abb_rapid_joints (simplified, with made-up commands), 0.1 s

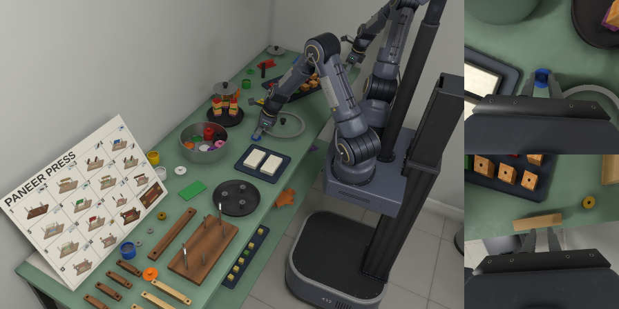R joints 75 7 12 111 0 37 -58, 245 -539 97, 21 -2 -98, -13 -99 0, 22. L joints -42 51 -21 107 -42 24 80, 486 48 31, 34 10 -93, 28 -96 0, 26. Torso joints 526. Base. Camera 15 1279 1067, 32 -68 -66, -90 -44 1
T_ROB_R: MoveAbsJ [75.4,7.1,12.3,111.2,0.0,37.5,-58.4], v10, fine, tool0;
T_ROB_R: g_MoveTo 22.3;
T_ROB_L: MoveAbsJ [-41.9,50.6,-21.5,106.6,-41.8,23.8,79.8], v10, fine, tool0;
T_ROB_L: g_MoveTo 26.3;
Set_torso [525.5];
Set_base [0.0,0.0,0.0];

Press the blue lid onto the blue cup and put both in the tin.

T_ROB_L: MoveAbsJ [-42.0,51.6,-22.1,106.8,-42.1,22.3,80.5], v50, fine, tool0;
T_ROB_L: g_MoveTo 0.3;
